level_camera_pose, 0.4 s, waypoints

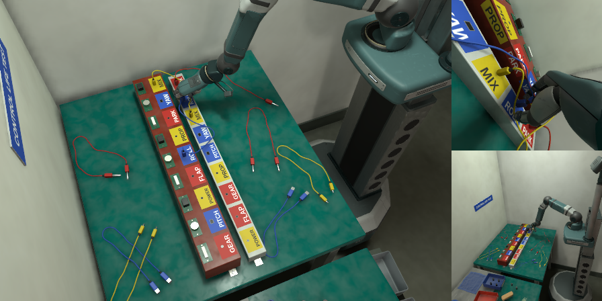R -149 1166 1008, -30 89 34, -90 -15 -41, 18, tips 15 22 124, 15 68 125, 6 44 76. Base. Camera 1226, 0 83 55, 100 0 0
R463791502470589534410485459018t500500500i500500500m500500500 B500500500

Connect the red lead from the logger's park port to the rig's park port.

R465776499469589533411485457014t500504500i500499500m500500499
